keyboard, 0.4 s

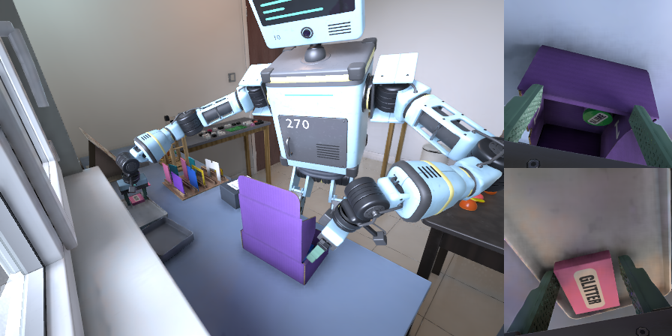R -568 532 905, -18 96 20, -78 -1 -62, 62. L 156 467 486, -34 89 30, -65 0 -76, 90. Base. Camera 552, -3 41 91, 100 7 0

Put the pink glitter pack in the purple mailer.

R> x3
